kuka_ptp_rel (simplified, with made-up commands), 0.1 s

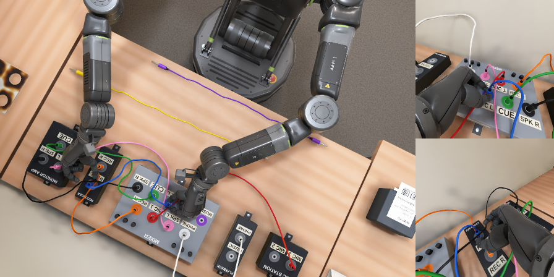R joints 103 25 -99 53 -126 47 -65, 817 -214 98, 54 43 -73, 61 -79 -2, 24, tips 15 19 124, 15 74 125, 7 44 74, -10 40 66, -21 39 59. L joints 98 17 -93 59 50 -46 110, 779 51 69, 37 -56 -74, -83 -56 1, 0, tips 16 -34 125, 16 -54 126, 7 -45 63, -10 -42 56, -22 -42 51. Torso joints 173. Base. Camera 659 100 1150, -10 -4 -99, -44 90 1

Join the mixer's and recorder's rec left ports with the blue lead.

R: PTP_REL {A1 -1.44, A2 -0.89, A3 1.66, A4 -4.47, A5 6.49, A6 -3.16, A7 -10.96}
R: GRIP(24.4)
L: GRIP(0.0)
